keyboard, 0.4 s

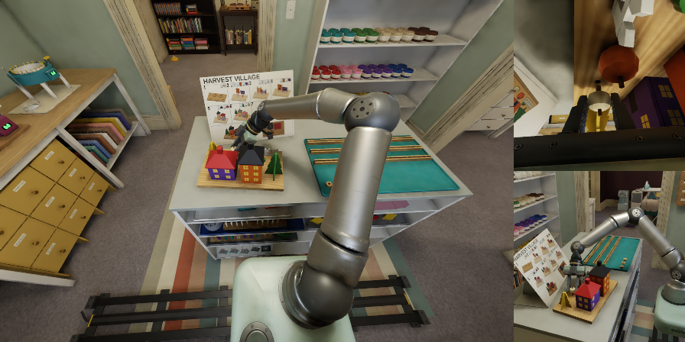R -99 534 550, -63 77 -13, 20 0 -98, 32. Base. Head -2 51. Camera 590, 0 78 62, 100 0 0

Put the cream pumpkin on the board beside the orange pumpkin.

> f14 x32
